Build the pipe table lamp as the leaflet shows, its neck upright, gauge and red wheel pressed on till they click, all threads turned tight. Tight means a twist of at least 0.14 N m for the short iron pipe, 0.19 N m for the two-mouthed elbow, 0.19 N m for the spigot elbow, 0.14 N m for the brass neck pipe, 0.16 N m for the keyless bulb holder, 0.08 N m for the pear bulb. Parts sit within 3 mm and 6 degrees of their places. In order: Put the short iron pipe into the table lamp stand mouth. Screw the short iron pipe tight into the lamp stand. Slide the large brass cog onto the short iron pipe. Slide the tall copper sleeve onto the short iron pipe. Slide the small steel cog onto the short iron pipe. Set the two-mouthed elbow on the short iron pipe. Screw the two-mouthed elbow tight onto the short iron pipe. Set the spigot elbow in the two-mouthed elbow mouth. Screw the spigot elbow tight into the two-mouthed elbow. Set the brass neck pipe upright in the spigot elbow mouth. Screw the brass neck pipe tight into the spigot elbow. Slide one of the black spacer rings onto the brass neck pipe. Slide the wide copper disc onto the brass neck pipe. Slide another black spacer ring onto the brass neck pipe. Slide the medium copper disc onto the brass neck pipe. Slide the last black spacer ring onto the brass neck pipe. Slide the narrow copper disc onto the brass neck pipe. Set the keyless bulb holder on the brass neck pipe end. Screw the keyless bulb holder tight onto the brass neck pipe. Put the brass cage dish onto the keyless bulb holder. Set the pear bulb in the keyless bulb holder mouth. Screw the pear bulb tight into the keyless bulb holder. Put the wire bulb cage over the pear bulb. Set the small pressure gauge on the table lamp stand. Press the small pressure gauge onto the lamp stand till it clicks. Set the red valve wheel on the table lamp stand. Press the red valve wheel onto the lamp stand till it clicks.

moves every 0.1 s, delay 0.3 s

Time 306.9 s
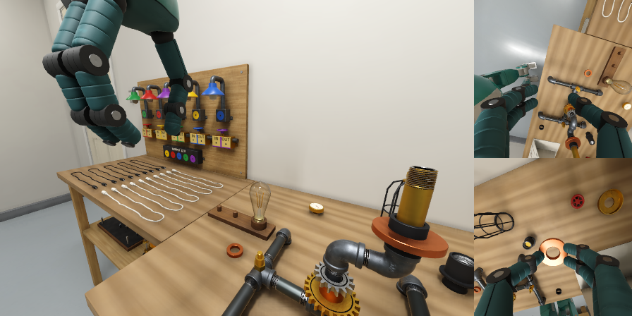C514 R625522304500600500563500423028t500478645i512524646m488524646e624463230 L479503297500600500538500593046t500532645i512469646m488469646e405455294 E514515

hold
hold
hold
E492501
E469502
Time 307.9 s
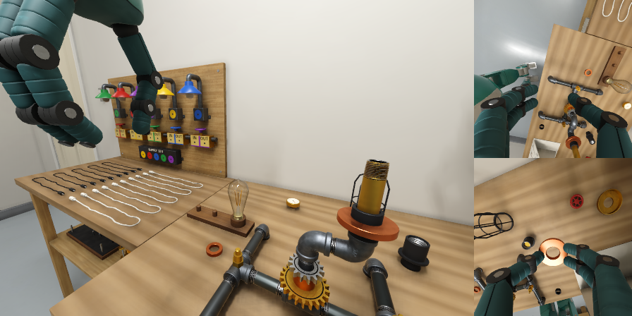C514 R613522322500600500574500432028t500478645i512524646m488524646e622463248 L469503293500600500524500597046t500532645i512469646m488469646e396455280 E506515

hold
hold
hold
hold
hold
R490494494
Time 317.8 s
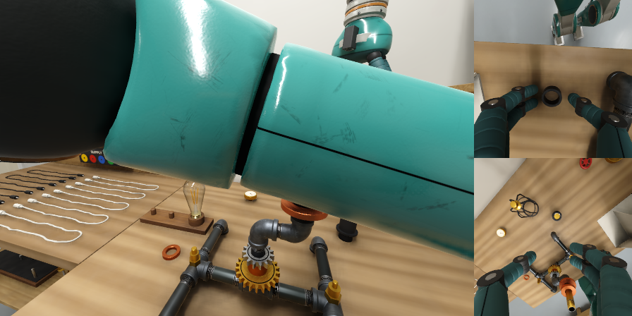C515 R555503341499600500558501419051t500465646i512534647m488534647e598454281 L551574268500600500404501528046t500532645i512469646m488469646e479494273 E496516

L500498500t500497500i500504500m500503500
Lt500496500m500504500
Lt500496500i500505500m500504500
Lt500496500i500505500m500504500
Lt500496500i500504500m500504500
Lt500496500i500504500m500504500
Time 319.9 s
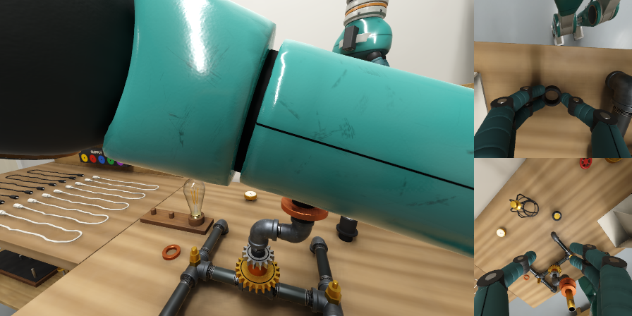C515 R555503341499600500558501419051t500465646i512534647m488534647e598454281 L551573268501600500404501528022t500520645i512480647m488481646e479493273 E496516

hold
hold
L500501499
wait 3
L500494500
L500487500
L499476501
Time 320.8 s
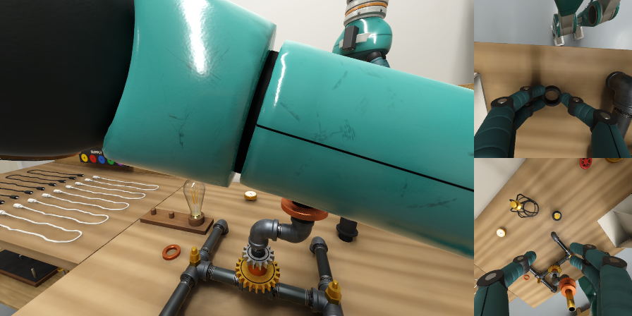C515 R555503341499600500558501419051t500465646i512534647m488534647e598454281 L551574267501600500404501528022t500520645i512480646m488481646e479493273 E496516

L497465502i500510497m500508498e495478508
L494455506e491471510
L490449510t500488496i500511497m500509498e486470511
L486447513t500487495i500512496m500510497e481471511
L483449516499500499500t500486495e478472510
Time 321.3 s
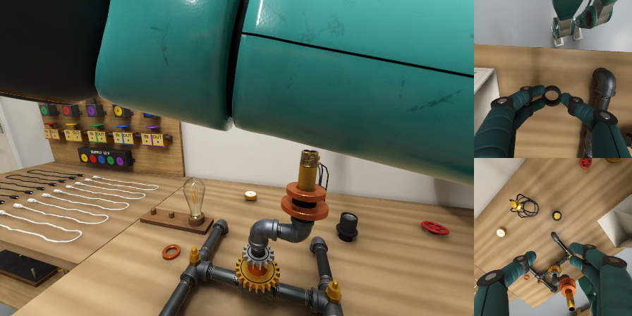C515 R555503341499600500558501419051t500465646i512534647m488534647e598454281 L550561268501600500404501528022t500520645i512480647m488481646e478488275 E496516

L482450519t500485494i500513495m500511496e477472509
L482451521499501499500e478473507
L482451522
L484451523
L485452526500500499500
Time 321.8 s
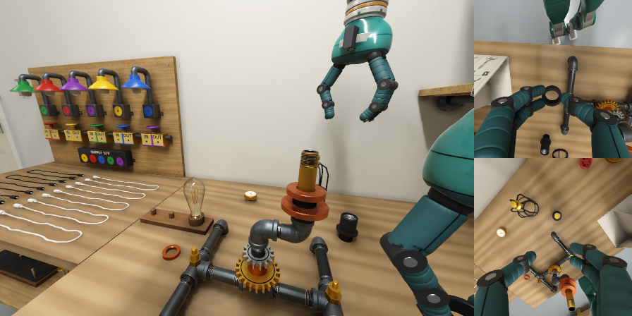C515 R555503341499600500558501419051t500465646i512534647m488534647e598454281 L542533277502600499404502528022t500520645i512481646m488481646e467471281 E496516

L485455529500501499500
L483464535
L482474540
L481486540500500499500
L484496534
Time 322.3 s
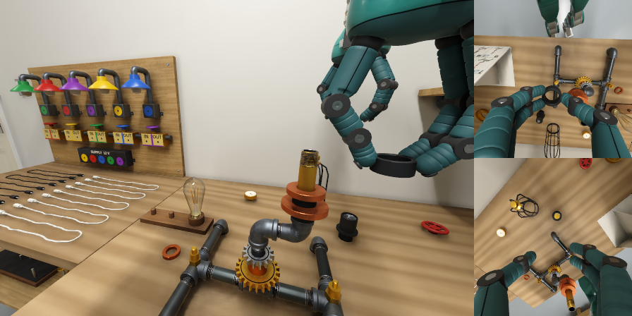C515 R555502341499600500558501419051t500465646i512534647m488534647e598454281 L533508291504600499405504530021t500520645i512481646m488481646e458459282 E496516

L488504525500500500500
L493508516e499501500
L497507508
hold
hold
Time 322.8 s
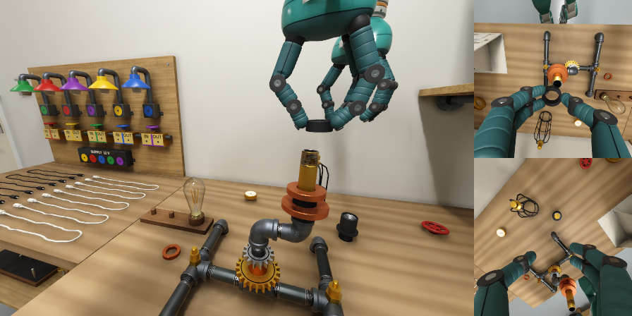C515 R555503341499600500558501419051t500465646i512534647m488534647e598454281 L525504309505600498405505530021t500520645i512481646m488481646e454457282 E496516

hold
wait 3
L500500501
hold
hold
hold
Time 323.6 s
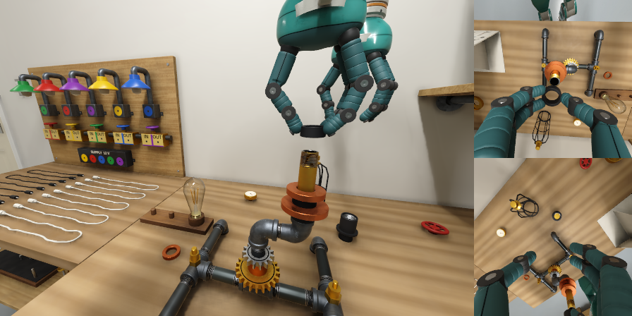C515 R555503341499600500558501419051t500465646i512534647m488534647e598455281 L524505310504600498405505530021t500520645i512481646m488481646e454457282 E496516

L499503495500500501500
L498507491501500503500
L497508490501500504500
L497507491500500503500
L498504495
hold
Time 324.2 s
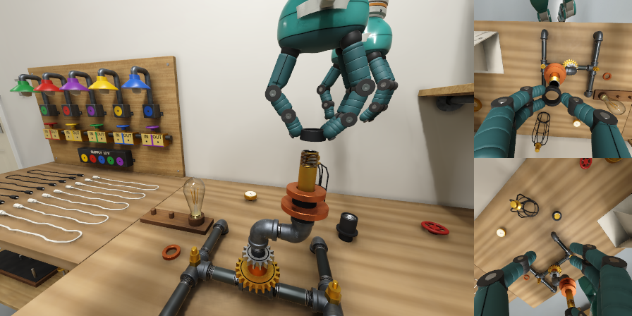C515 R555503341499600500558501419051t500465646i512534647m488534647e598454281 L524506308502600499405503530021t500520645i512481646m488481646e453458283 E496516

hold
L499503500
L499506500
L499505500
hold
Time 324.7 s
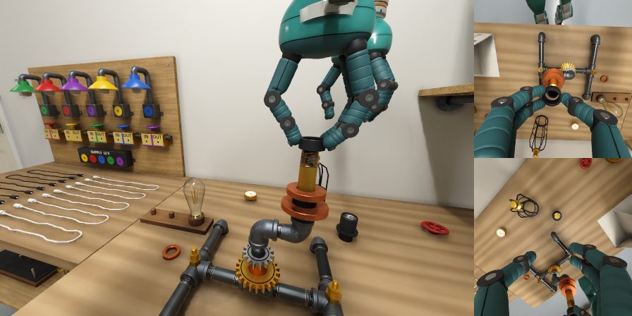C515 R555503341499600500558501419051t500465646i512534647m488534647e598454281 L523508306500600499405500530021t500520645i512481646m488481646e453458283 E496516

hold
L500510500
L500520500500500501500
L500523499499500501500
L500520499
